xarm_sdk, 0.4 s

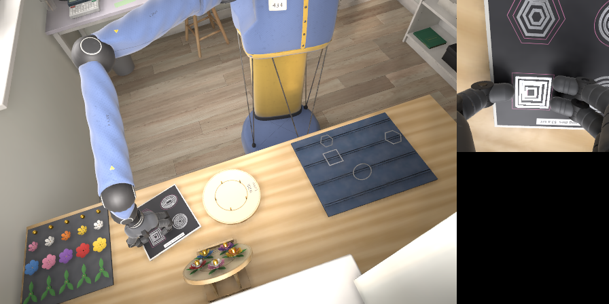R 852 -617 795, -1 1 -100, -48 88 1, 47, tips 0 -35 159, 15 34 160, -15 34 160. Base. Camera 1193 -225 1848, -53 -7 -84, 7 99 -13
arm.set_servo_cartesian([851.8, -617.4, 794.6, 179.2, -0.5, -151.2])
arm.set_gripper_position(260)
arm.move_thumb(0.0, -35.2, 158.6)
arm.move_index(15.2, 33.6, 160.0)
arm.move_middle(-15.2, 34.0, 160.0)
base.move(0.0, 0.0, 0.0)

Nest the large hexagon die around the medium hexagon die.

arm.set_servo_cartesian([851.8, -618.0, 800.1, 179.2, -0.5, -151.2])
arm.set_gripper_position(262)
arm.move_thumb(0.0, -35.5, 158.6)
arm.move_index(15.2, 33.7, 159.9)
arm.move_middle(-15.2, 34.1, 159.9)
